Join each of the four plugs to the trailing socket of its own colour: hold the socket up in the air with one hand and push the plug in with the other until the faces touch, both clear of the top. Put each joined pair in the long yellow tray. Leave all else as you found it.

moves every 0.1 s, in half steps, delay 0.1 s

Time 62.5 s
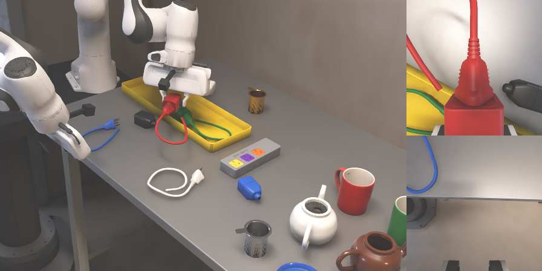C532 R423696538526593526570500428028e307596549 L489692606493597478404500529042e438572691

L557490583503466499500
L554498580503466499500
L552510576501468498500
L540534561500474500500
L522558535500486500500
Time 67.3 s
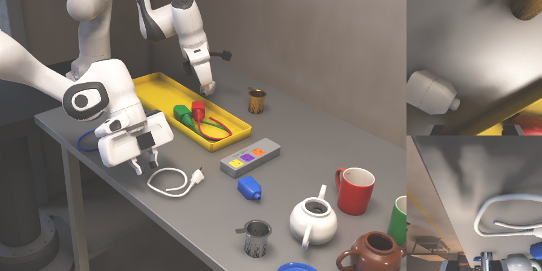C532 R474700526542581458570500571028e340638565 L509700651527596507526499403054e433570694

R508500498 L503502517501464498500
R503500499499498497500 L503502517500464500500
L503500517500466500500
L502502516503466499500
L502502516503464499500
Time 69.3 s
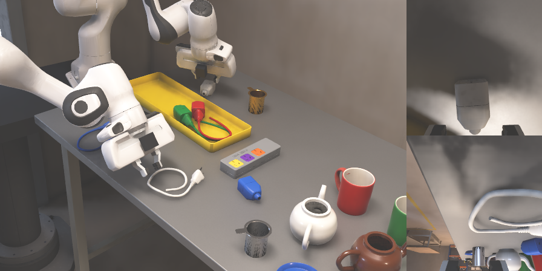C532 R476700525545579458568500574028e340639565 L511701664510595528594500467054e431571686

hold
hold
hold
hold
R498518499500504500500 L501518503503500499500
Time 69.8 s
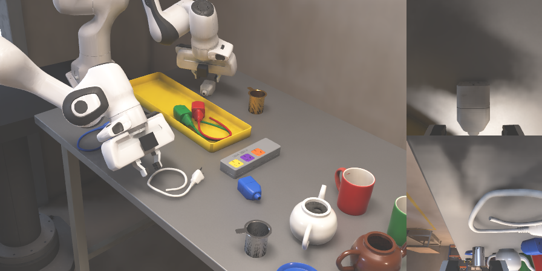C532 R476700525545579458568500574028e340639565 L511701664510595529595500470054e431571684

R499538497500508500500 L501538506
R499552497500510500500 L499546504503500499500
R498546499500508500500 L501540506e508524445
R500534500 L500534500e505522450
R499532497 L500528500e506518463
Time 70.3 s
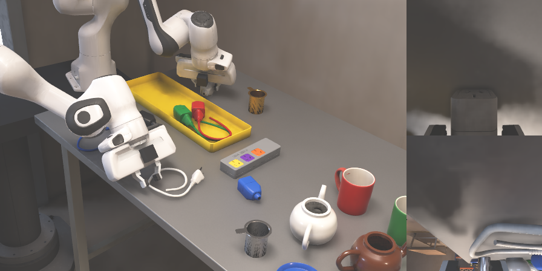C532 R476711524542579456572500569028e341648568 L512712665510595531595500470054e434577671

R501520503 L501516503
R502510501
hold
hold
hold
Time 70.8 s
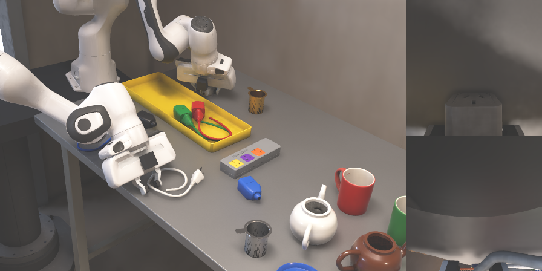C532 R476714525543579456572500569028e342652568 L512714665510595531596500470054e434578669

hold
R500500500500502500472 L500500500500500500460
L500500500500500500460
R500500500500500500500 L500500500500500500460
R500500500
L500500500500500500490
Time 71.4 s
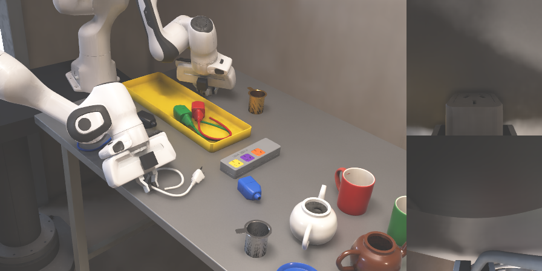C532 R476714525542579455573500569006e342652568 L512714665510595531595500470042e434578669

L500500500500500500490
R493500507500502500500 L500488500500500500490
R479498517502508501500 L500468500e477486516
R469494525502510501500 L499454497500502500500e468480522
R468498522501510503500 L497454493502506501500e469480527
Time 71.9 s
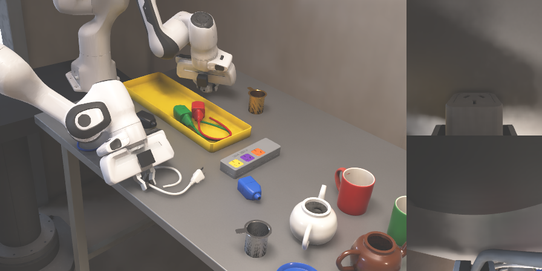C532 R472713528541579453576499565006e341641567 L512708665510595530595499470042e430575672

R471500521502510504500 L497458493502510501500e473482530
R472500520503510502500 L496458492501510498500e475482534
R467498524502510501500 L495466489501516498500e476486528
R458500534501514503500 L492480483502528501500e479492510
R450500541502518504500 L490492476502536501500e479498495
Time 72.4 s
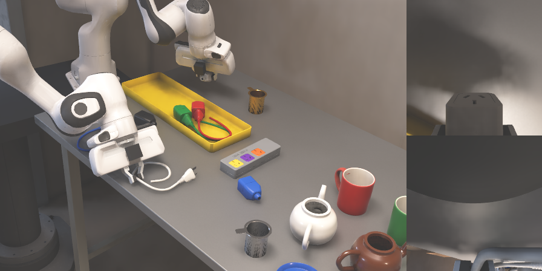C532 R463713535535579450583499556006e339627569 L510698662515595529589500455042e424571680

R447500542502518504500 L488496475500538500500e476500489
R446500541503520502500 L490496476500536500500e480500491
R446500543505520503500 L490496476500536500500e488498504
R448500544504518505500 L490496476500536500500e495496514
R447500542502518504500 L490496476500536500500e499494516
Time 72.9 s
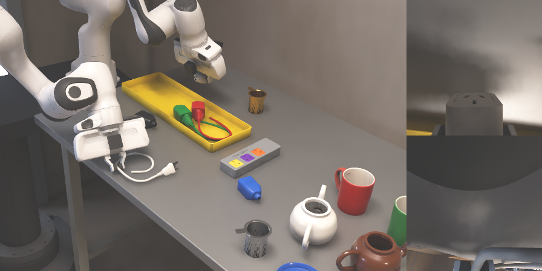C532 R448713546524581447591499541006e336612575 L507697655524595522567500426042e419570680

R447500542503520502500 L489496473500536500500e499496516
R447500542503520502500 L488498475498536499500e500496514
R452500538502516504500 L490498476498536499500
R461500532502514504500e488480507 L490496476500536500500
R475500522502510501522 L491496474500536500500
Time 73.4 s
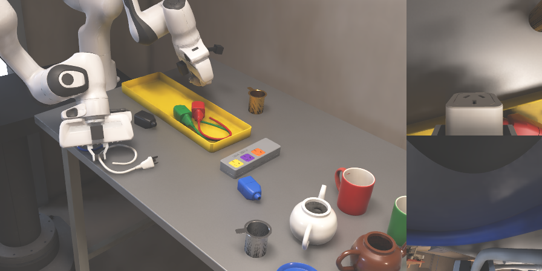C532 R435713557515583446597500525006e332604579 L504696648530595512537500407042e419569684

L488496475500538500500
R499500504 L488496475500538500500
L488496475500536500500
L490498476500536500500
L490498476498536499500
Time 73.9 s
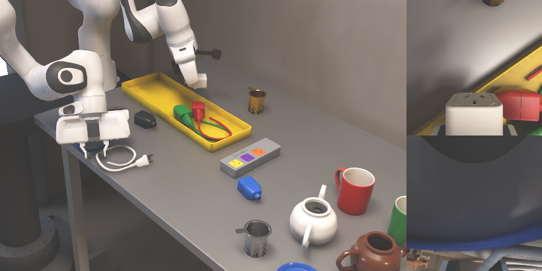C532 R434713558514583445597500523028e331603579 L501695641533595501501500400042e420568687

R500490500 L490496476498536499500
R501472498502502501500 L488496475500536500500
R507454497506506502500 L488496475500536500500
R512448496512514503500 L488496475500536500500
R516456494518522502500 L488496475500536500500
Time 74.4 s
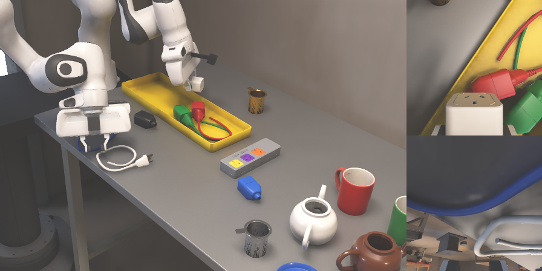C532 R435705557509585449598500518028e329600579 L498694634531594489466500406042e422568690

R521480495522526503500 L488496475500536500500
R522498493522526503500 L488496475500536500500
R522502493523526501500 L488496475500536500500
R523498494523526499500 L487494477500536500500
R524498492521528497500 L485494475501536498500
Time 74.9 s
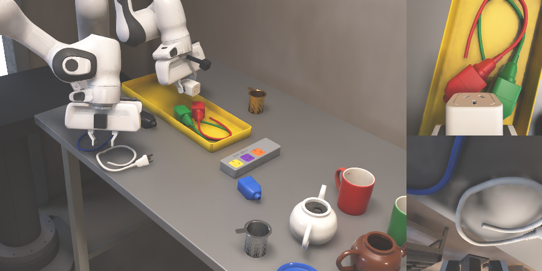C532 R441702556498595467600500493028e332606574 L495693627524595478435499424042e423568689

R525500495522528496500 L487494477501536498500
R524500492523526494500 L489494478500538500500
R524500490523526494500 L488494475500538500500
R524500492522526493500 L487494477501536498500
R525498495522526493500 L486496478500536500500
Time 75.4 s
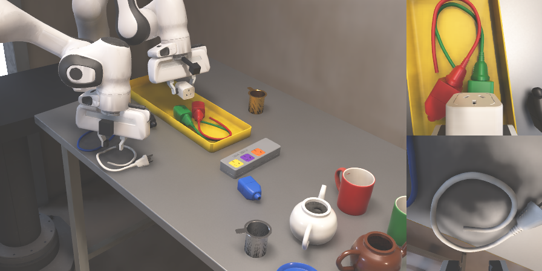C532 R448702554496599489594500467028e335615570 L491692621516594471412500452042e422568688

R526498494521526490500 L488496475500536500500
R526500494521526490500 L488496475502536501500
R524500492520526489500 L487496477502538501500
R526498494519526486500 L488496475499538502500
R526500494519526486500 L487496477499536502500
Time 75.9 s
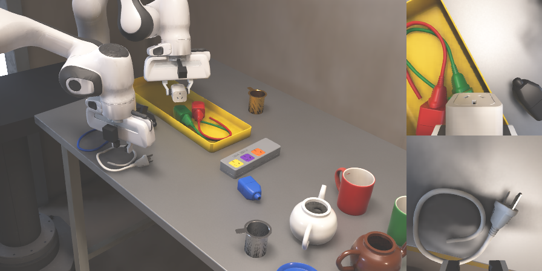C532 R455701552506599509583500444028e336622566 L487691614504595468401500487042e423569688

R524498492519526486500 L487494477500536500500
R524498492516524487500 L487496477500536500500
R519498494513520487500 L490496476500536500500
R514500497510514490500 L489496478500536500500
R507500497504508493500 L487496477499536502500
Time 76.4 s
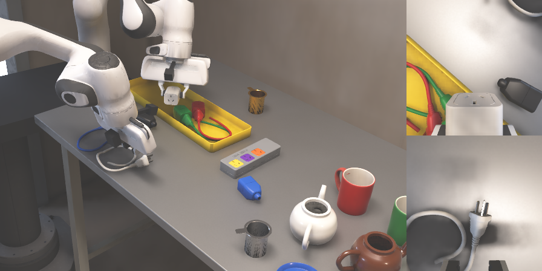C532 R460701550520596520569500428028e336625562 L484690607493595469402500522042e427569688

L487496477499538502500e515504496
R503500499 L490496476500538500500
L487496477500536500500
L489496478500534500500
L490496479497534501500
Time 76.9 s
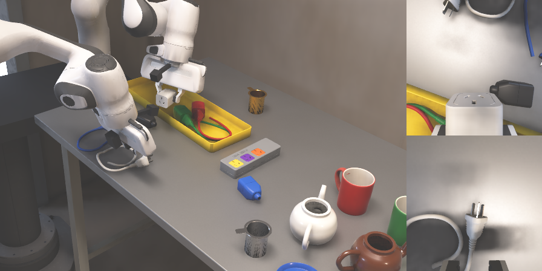C532 R461701550521596520569500427028e336625562 L481689601482595473417500555042e432571687

L489496480500528500500
L493498488500520500500
L496500492499512502500
L499500497
L500500500500500500500
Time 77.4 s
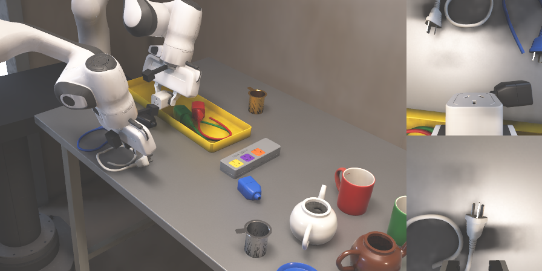C532 R461701550521596520569500427028e336625562 L479689598477594476427500569042e435572687

hold
hold
R496502499499508502490
R491504496498516503500
R486506493497524505500
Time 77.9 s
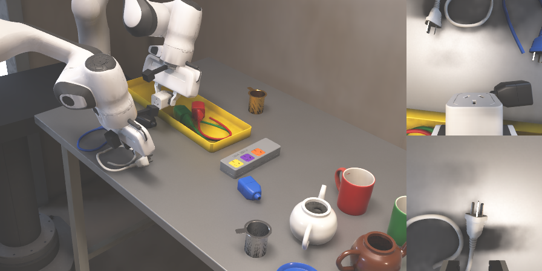C532 R460701550521596518564500423027e335623563 L479689598477594476427500569042e435572687

R484508492496530507500
R481508492494534508500
R480508491493534510500
R478508490495534511500
R480508491496536509500
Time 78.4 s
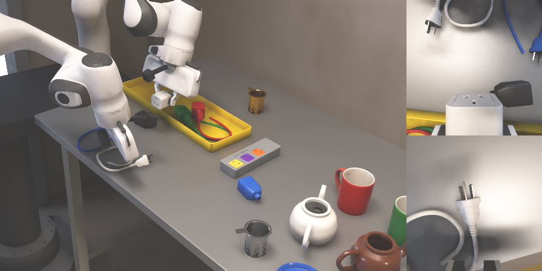C532 R455704547517598507537500407018e334617565 L479689598477594476427500569042e435572687

R480508491496536509500
R480508491498534511500
R480508491499534512500
R478510493499534512500
R482510495498530511500
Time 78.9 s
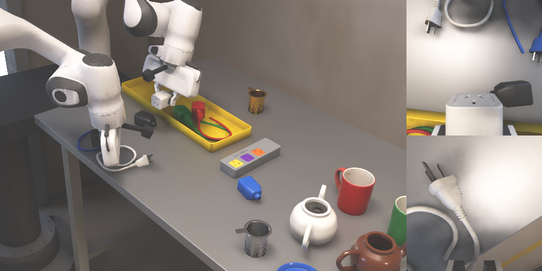C532 R449706545509600501503501400018e334615568 L479689598477594476427500569042e435572687

R486512495499522509500
R492522497499512504500
R495530497499506502500
R498534499
R500530500
